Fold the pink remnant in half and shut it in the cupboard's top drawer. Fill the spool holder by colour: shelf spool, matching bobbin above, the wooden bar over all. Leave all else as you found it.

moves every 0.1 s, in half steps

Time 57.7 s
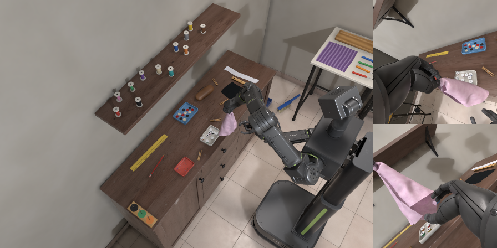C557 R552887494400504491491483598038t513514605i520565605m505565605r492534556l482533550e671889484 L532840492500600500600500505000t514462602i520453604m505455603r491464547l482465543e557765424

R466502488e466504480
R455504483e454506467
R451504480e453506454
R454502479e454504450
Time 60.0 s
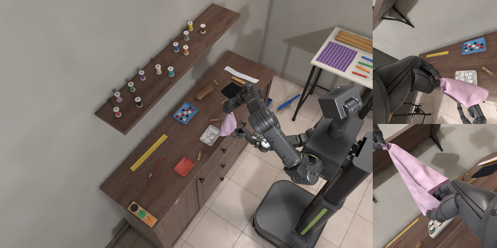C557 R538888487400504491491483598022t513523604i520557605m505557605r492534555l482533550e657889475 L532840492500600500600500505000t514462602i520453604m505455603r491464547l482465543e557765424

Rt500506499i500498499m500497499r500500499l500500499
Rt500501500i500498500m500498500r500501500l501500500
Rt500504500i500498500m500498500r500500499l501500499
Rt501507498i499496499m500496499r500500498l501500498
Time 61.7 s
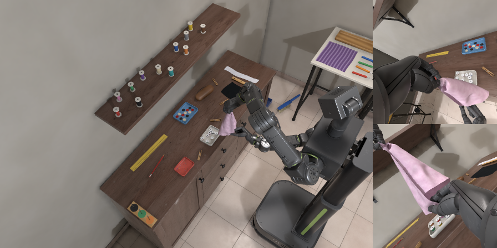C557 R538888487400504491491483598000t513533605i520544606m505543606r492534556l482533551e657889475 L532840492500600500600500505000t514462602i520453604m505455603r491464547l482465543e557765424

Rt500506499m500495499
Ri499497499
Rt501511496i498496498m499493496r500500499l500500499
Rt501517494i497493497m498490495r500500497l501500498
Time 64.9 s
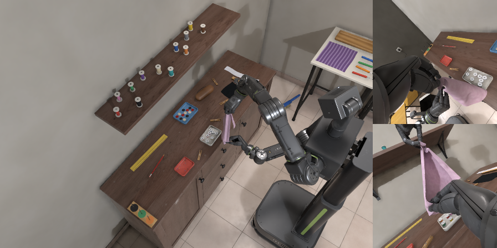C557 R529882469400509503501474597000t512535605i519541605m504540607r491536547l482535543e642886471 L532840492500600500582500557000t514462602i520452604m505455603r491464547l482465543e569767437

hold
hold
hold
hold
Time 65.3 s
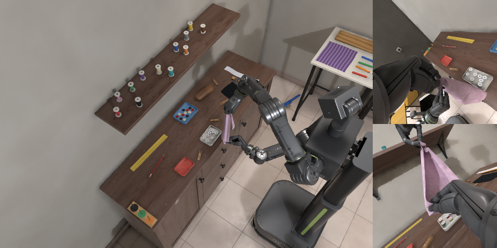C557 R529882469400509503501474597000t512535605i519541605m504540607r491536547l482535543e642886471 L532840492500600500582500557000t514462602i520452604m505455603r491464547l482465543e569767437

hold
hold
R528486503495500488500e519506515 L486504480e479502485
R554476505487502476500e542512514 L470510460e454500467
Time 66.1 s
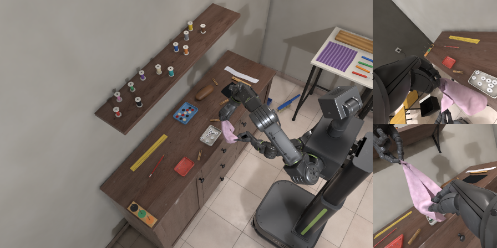C557 R544876470405531502498488599000t512535605i519541605m504540606r491536547l482535543e653889470 L523843482500600500583500556000t514462602i520452604m505455603r491464547l482465543e558767427

R580464509480502462500e528504478 L456516440
R568470508483502469500e513502489 L462514450
R544482504489500479500 L477510468
hold
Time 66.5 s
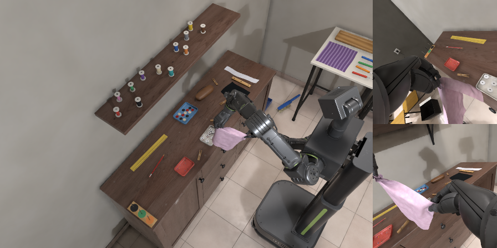C557 R555872471412548498497499600000t512535605i519541605m504539606r491536547l482535543e657890467 L516846473500600500583500555000t514462602i520452604m505455603r491464547l482465543e553766421

R508496500 L497500493
hold
hold
hold
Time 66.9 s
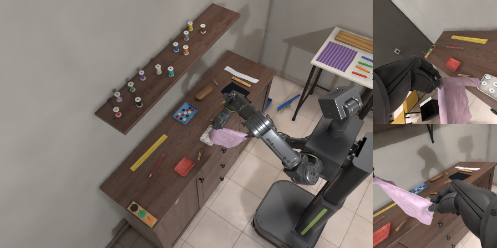C557 R556871471413550497497500600000t512535605i519541605m504539606r491536547l482535543e657890467 L516846472500600500583500555000t514462602i520452604m505455603r491464547l482465543e553766420

hold
hold
L504498501
hold
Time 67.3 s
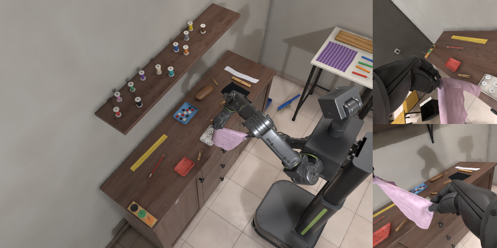C557 R556871471413550497497500600000t512535605i519541605m504539606r491536547l482535543e657890467 L516846472500600500583500555000t514462602i520452604m505455603r491464547l482465543e553766420

hold
hold
hold
hold
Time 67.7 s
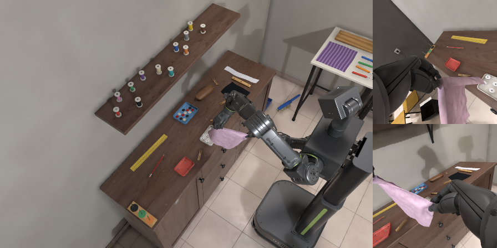C557 R556871471413550497497500600000t512535605i519541605m504539606r491536547l482535543e657890467 L516846472500600500583500555000t514462602i520452604m505455603r491464547l482465543e553766421

B501499500
B507493500
B517482499
B527471499
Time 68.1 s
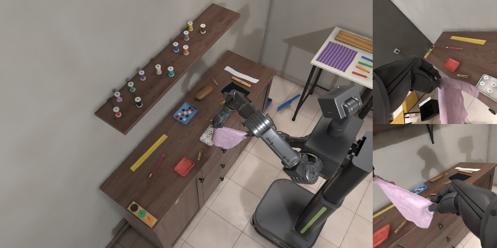C557 R556871474413550498497499600000t512535605i519541605m504539606r491536547l482535543e656890472 L516846475500600501583499555000t514462602i520452604m505455603r491464547l482465543e553767426

B534463498
L501502513 B537459498
R501500502 B536461498
B530467499
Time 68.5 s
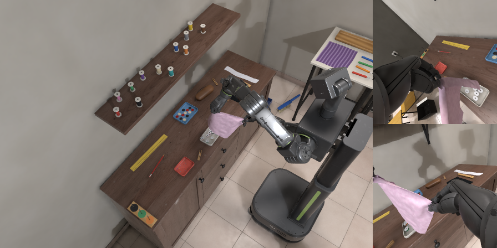C557 R554872500413550498498500600000t512535605i519541605m504539606r491536547l482535543e655890494 L514847502500600500584500555000t514462602i520452604m505455603r491464547l482465543e550767448

B522476499
B511488500
hold
hold
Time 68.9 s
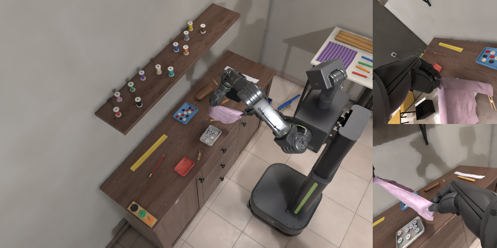C557 R553871508413550498498500600000t512535605i519541605m504539606r491536547l482535543e654890502 L513846510500600500584500555000t514462602i520452604m505455603r491464547l482465543e550766456

B500500500
hold
hold
hold
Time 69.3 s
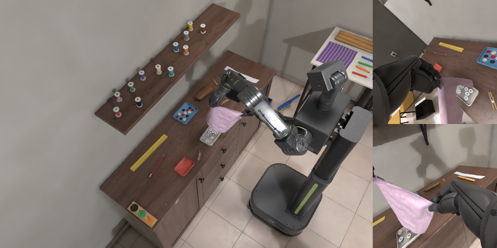C557 R553872508413550498498500600000t512535605i519541605m504539606r491536547l482535543e654890502 L513846509500600500584500555000t514462602i520452604m505455603r491464547l482465543e550767457

hold
hold
hold
hold
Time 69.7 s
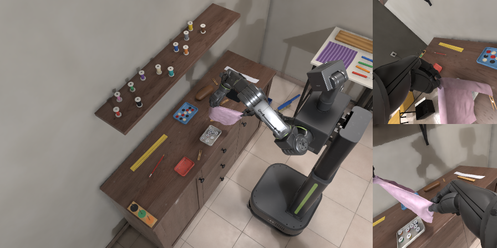C557 R553871508413550498498500600000t512535605i519541605m504539606r491536547l482535543e654890502 L513846509500600500584500555000t514462602i520452604m505455603r491464547l482465543e550766457

hold
hold
hold
hold
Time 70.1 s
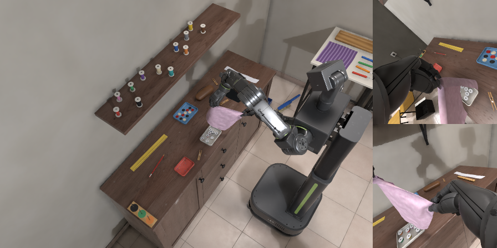C557 R553871508413550498498500600000t512535605i519541605m504539606r491536547l482535543e654890502 L513846509500600500584500555000t514462602i520452604m505455603r491464547l482465543e550766457

hold
hold
hold
hold
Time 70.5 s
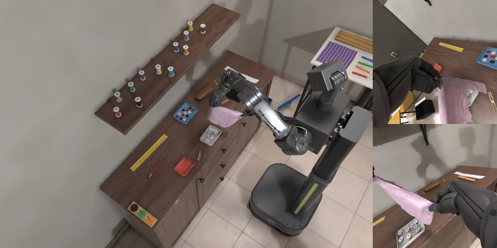C557 R553871508413550498498500600000t512535605i519541605m504539606r491536547l482535543e654890502 L513846509500600500584500555000t514462602i520452604m505455603r491464547l482465543e550766457

hold
hold
hold
hold
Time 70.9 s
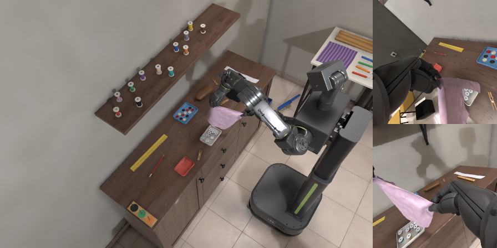C557 R553871508413550498498500600000t512535605i519541605m504539606r491536547l482535543e654890502 L513846509500600500584500555000t514462602i520452604m505455603r491464547l482465543e550766457

hold
hold
hold
hold
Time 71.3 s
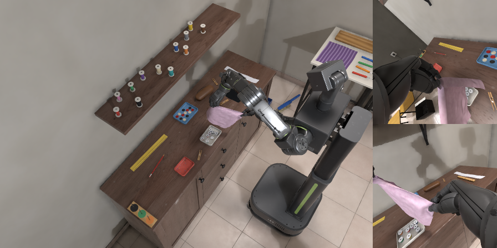C557 R553871508413550498498500600000t512535605i519541605m504539606r491536547l482535543e654890502 L513846509500600500584500555000t514462602i520452604m505455603r491464547l482465543e550766457

hold
hold
hold
hold
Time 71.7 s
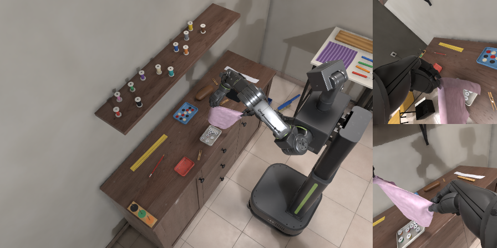C557 R553871508413550498498500600000t512535605i519541605m504539606r491536547l482535543e654890502 L513846509500600500584500555000t514462602i520452604m505455603r491464547l482465543e550766457

hold
hold
hold
hold
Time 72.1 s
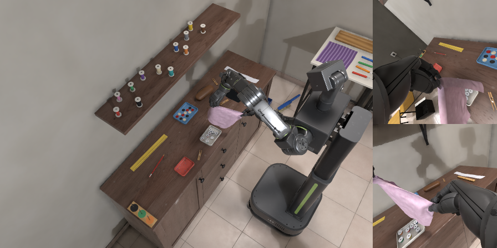C557 R553871508413550498498500600000t512535605i519541605m504539606r491536547l482535543e654890502 L513846509500600500584500555000t514462602i520452604m505455603r491464547l482465543e550766457

hold
hold
hold
hold
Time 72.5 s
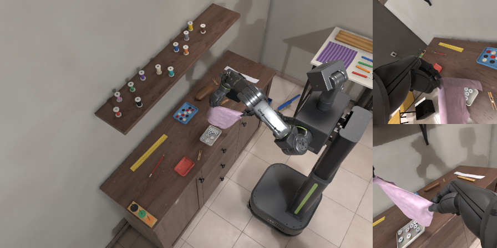C557 R553871508413550498498500600000t512535605i519541605m504539606r491536547l482535543e654890502 L513846509500600500584500555000t514462602i520452604m505455603r491464547l482465543e550766457

hold
R502502500 L502502500
R499520504499500494500 L499520504500504500500
R498538510501500486500 L498540510500506500500e483530512
R497548522502500482500e504500499 L495550519500508500500e475544517
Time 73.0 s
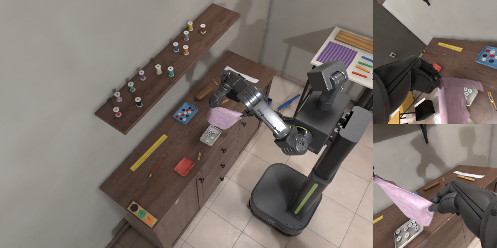C557 R553874508415553498498500600000t512535605i519541605m504539606r491536547l482535543e654890503 L513849510500600500585500553000t514462602i520452604m505455603r491464547l482465543e549768458

R498548534502500482500e506500499 L497550530502508500500e478548524
R500542545502500484500e509500496 L500546543502508500500
R502540552499500485500e509500496 L504542554501510502500
R504542563500500484500e506502499 L506544563500514502500
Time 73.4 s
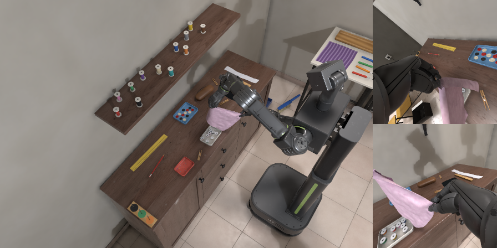C557 R552882515421561498497499600000t512535605i519541605m504539606r491536547l482535543e656890502 L512857517500600500587500549000t514462602i520452604m505455603r491464547l482465543e546776463

R504548571501498480500e502502511 L504548571500520502500e496568544
R503552577502496476500 L505554575502524500500e490580541
R502554579502496476500 L503558577502526500500e489588537
R501554574502496476500 L503560573502530500500e491590531
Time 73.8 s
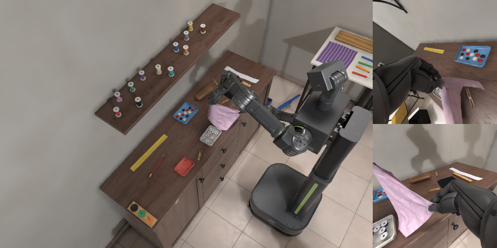C557 R553891528429570497495500600000t512535605i519541605m504539606r491536547l482535543e656890506 L512866529500600500592500538000t514462602i520452604m505455603r491464547l482465543e546788471

R502554568502498476500 L504564571502536500500e494592527
R502552562501500478500 L505566567502542500500e495592521
R503552558503500478500 L503566564502546500500e498592518
R502550554503500480500e488492544 L502568560502548500500e499590512
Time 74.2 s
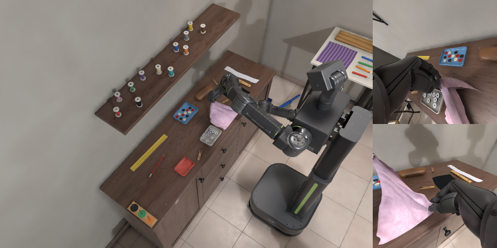C557 R553901539439579497494500600000t512535605i519541605m504539606r491536547l482535543e654890513 L513877541501600499599499516000t514462602i520453604m505455603r491464547l482465543e545804475

R501550549502500482500e488490542 L503568556503548503500e504590511
R501544541502500484500e490492535 L503568550503548503500e505588505
R501540531501500488500e491494522 L504568546503548503500e509584504
R503534523500500490500 L501564537502544500500e513578505
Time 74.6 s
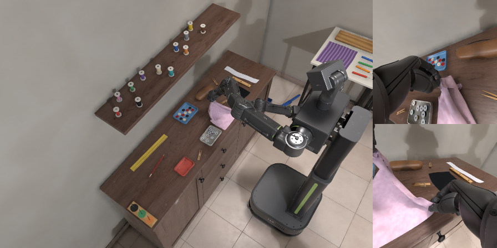C557 R553910547447585498494499600000t512535605i519541605m504539606r491536547l482535543e653888519 L513889551500600500599500489000t514462602i520453604m505455603r491464547l482465543e546818477

R502528519 L501554529502538500500e514566503
R502518511501500496500 L502536519502526500500
hold
hold
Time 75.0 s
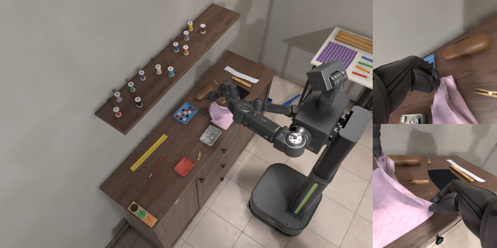C557 R554914550450586498494499600000t512535605i519541605m504539606r491536547l482535543e653888520 L513897555500600500596499472000t514462602i520453604m505455604r491464547l482465543e548826477

hold
L501498496
hold
R500498500
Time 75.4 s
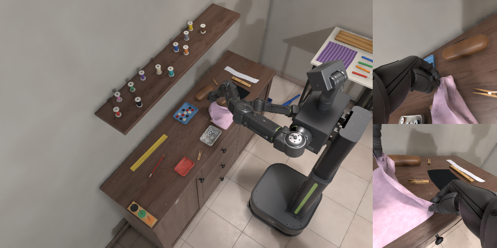C557 R554914549450586498494499600000t512535605i519541605m504539606r491536547l482535543e653888520 L513897555500600500596500471000t514462602i520453604m505455604r491464547l482465543e548826477

hold
R500496500 L501498496
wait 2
R500498498
L500498498
hold
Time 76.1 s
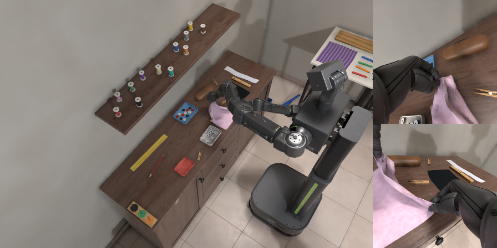C557 R554913550450586498494499600000t512535605i519541605m504539606r491536547l482535543e652888520 L513897555500600500596500471000t514462602i520453604m505455604r491464547l482465543e547826477

hold
hold
R500500498499504494500 L508504508500514500500
R500500498500506490500 L513510522500530502500e510524502
R500500498499510485500 L517514531500540502500e514534501
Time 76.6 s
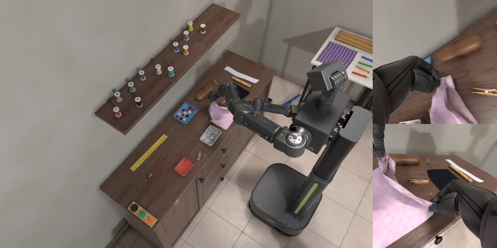C557 R554914550453588499497500600000t512535605i519541605m504539606r491536547l482535543e651888520 L514898557500600500592500462000t514462602i520453604m505455604r491464547l482465543e548828477

R502500499499510485500 L519516533500544500500e518538504
R500498500499510485500e468498472 L523518534502544500500e523536507
R502500500501510486500e464498451 L527520535502544500500e530536513
R502500499501510486500e460498433 L533524534502538500500e539536519
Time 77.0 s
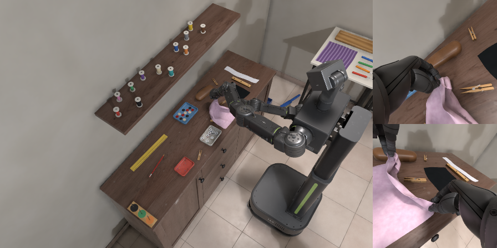C557 R554914550460592501502500600000t512535605i519541605m504539606r491536547l482535543e646888516 L518901564500600500580500440000t514462602i520453604m505455604r491464547l482465543e551833478

R503500497501510486500e459496431 L536528531502532500500e548534524
R503502497501508488500e464494444 L539528528502526500500
R503502497500506490500 L536526523502522500500
L525516514
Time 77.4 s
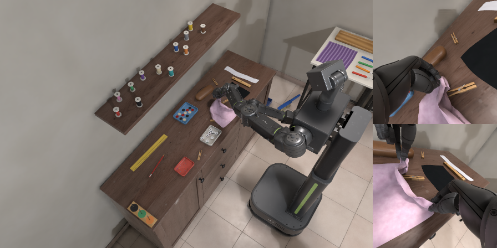C557 R554914550467594502507500600000t512535605i519541605m504538606r491536547l482535543e641887506 L524906569500600500570500428000t514462602i520453604m505455604r491464547l482465543e559838482

L515508506500508502500
L506500499
hold
hold
hold
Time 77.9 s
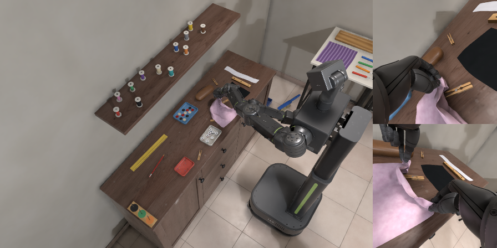C557 R554914550467594503507500600000t512535605i519541605m504538606r491536547l482535543e640887506 L525907569499600500568500427000t514462602i520453604m505455604r491464547l482465543e561839483

hold
hold
R502500499 L503496497
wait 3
Lt500496498i499504499m500501499r500500501
Lt500506501i499496500m500494501r500501503l500500501
Lt499518503i500488501m500486502r500502507l500501504
Lt499522503i500485501m500484502r500501504l500502504
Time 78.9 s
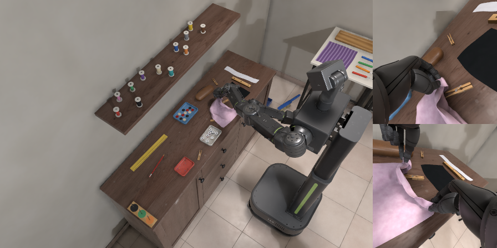C557 R554915550467594503507500600000t512535605i519541605m504538606r491536547l482535543e640887506 L525906569499600500568500427005t513467603i520449605m505449604r492465550l482465544e561839483

hold
Lr500500502
Ll500500501
Ll500500501
